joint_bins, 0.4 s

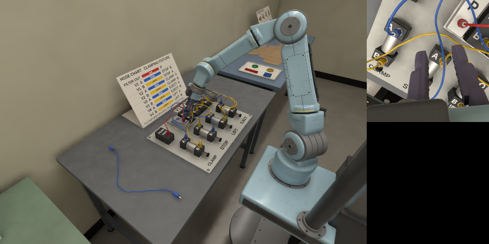R joints 37 28 48 114 -19 35 -42, 549 43 190, 26 27 -92, 70 -71 -1, 26. Torso joints 510. Base. Camera 111 682 747, 46 -61 -64, -81 -59 -1

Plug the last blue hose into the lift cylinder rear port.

58 132 114 111 65 200 232 90 128 128 128 128
